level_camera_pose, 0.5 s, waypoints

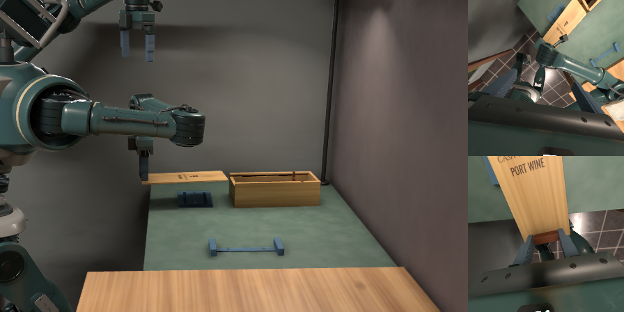R -249 542 1703, 1 100 -1, 24 -1 -97, 46. L -263 192 1687, 0 100 0, 67 0 -74, 110. Base. Camera 1486, 1 27 96, 100 -3 0
R438635676501600499524499403046 L434548672500600500567500426110 B500500500

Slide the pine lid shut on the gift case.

R441638678500600500524500403036
